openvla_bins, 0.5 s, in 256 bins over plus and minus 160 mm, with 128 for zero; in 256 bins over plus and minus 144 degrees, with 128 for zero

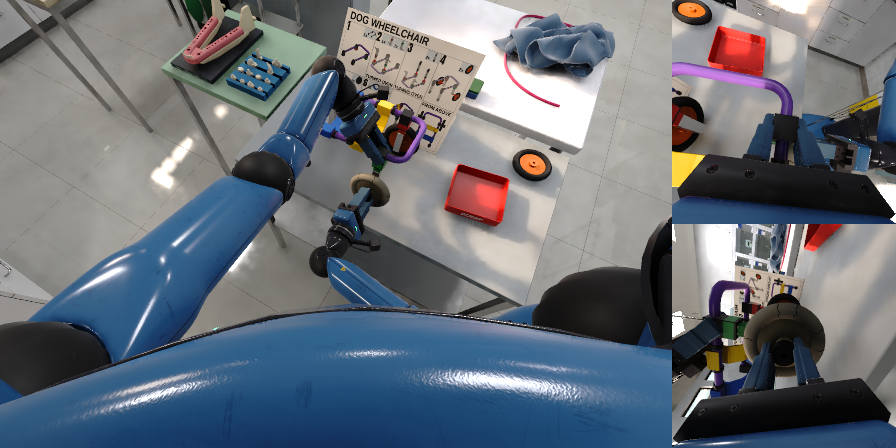R 82 -73 829, 48 -73 48, 27 65 71, 29. L 113 -173 761, 58 68 45, -48 73 -48, 30. Base. Camera 821, 0 -41 -91

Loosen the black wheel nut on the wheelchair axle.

128 128 128 101 169 101 0 128 128 128 128 128 128 0 128 128 128
